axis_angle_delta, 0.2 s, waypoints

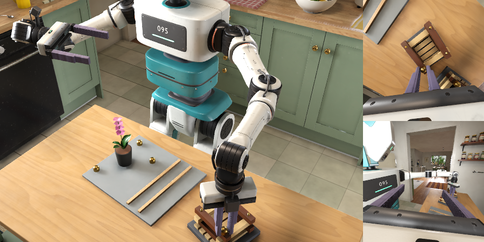R 412 -54 383, -37 93 -7, 93 35 -13, 128. L 559 534 95, 0 0 -100, -73 68 0, 21. Base. Camera 1130 837 952, -62 -48 -61, -61 80 -1

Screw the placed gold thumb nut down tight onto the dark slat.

right position: 0.0 0.0 0.0
left position: 0.0 0.0 0.0; rotation: 0.25 0.09 -0.96 0.1; gripper: 3.2
base: 0.0 0.0 0.0
